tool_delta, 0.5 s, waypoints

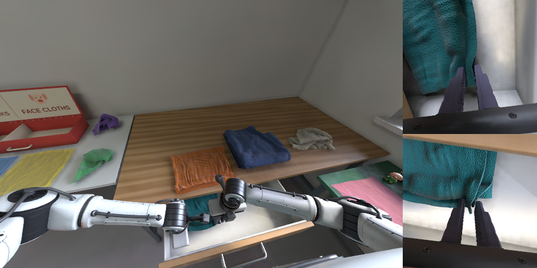R 76 661 185, -11 99 -2, 97 11 20, 18. L -76 662 153, -2 99 13, 21 13 -97, 18. Base. Head -12 42. Camera 1369, 0 67 74, 100 0 0

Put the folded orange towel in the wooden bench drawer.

R501495454500500500512 L501494454500499500512 B500500500 E501500
